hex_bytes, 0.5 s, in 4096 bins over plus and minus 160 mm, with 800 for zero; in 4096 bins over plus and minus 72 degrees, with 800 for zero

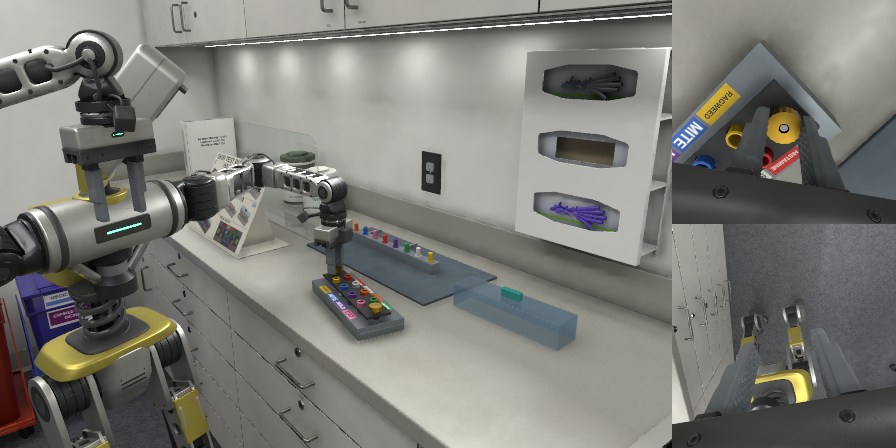R -314 204 740, 0 100 0, -63 0 -78, 47. L -22 542 1308, 0 100 0, 56 0 83, 26. Base. Camera 610, -1 31 95, 100 4 0

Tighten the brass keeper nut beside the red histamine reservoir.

80080080080080080093A8027FE7FB800800808A0C800800800
